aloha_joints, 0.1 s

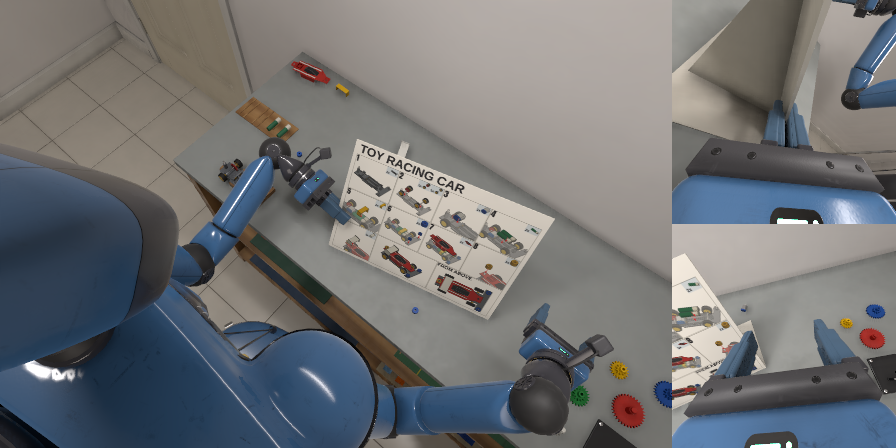R joints 61 12 137 37 -102 158, 406 -532 217, 79 -21 -58, -26 -97 0, 80. L joints -7 14 96 72 -99 140, 474 -46 92, -16 -93 -34, -87 -4 50, 7. Torso joints 557. Base. Camera 75 -259 1002, 37 22 -90, 48 -88 -2
[-0.128, 0.237, 1.680, 1.251, -1.725, 2.442, 0.08, 1.068, 0.211, 2.386, 0.651, -1.772, 2.754, 0.85, 0.557, 0.000, 0.000, 0.000]

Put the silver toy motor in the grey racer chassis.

[-0.138, 0.079, 1.881, 1.210, -1.606, 2.529, 0.00, 1.068, 0.211, 2.386, 0.650, -1.772, 2.754, 0.85, 0.557, 0.000, 0.000, 0.000]
